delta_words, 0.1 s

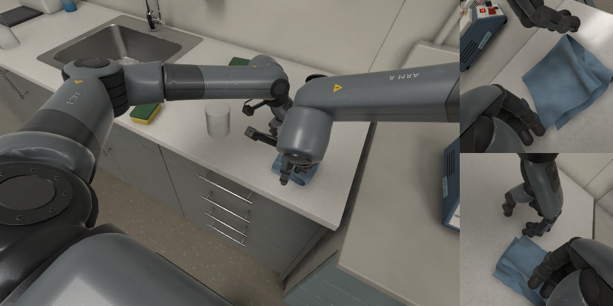R 144 482 318, -7 99 -12, 56 14 82, 36, tips 17 20 123, 26 73 125, 6 73 124, -13 41 67. L 160 534 481, -4 97 22, -89 -13 44, 36, tips 16 -21 123, 26 -73 125, 6 -73 125, -13 -41 66. Camera 555, 0 79 62, 100 0 0

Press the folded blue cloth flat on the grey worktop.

R left 19 down 16 away 18 tipaway 0 open 1t500500500i500500500m500500500r500500500 L down 2 tipaway 0 open 1t500500500i500500500m500499500r500500500
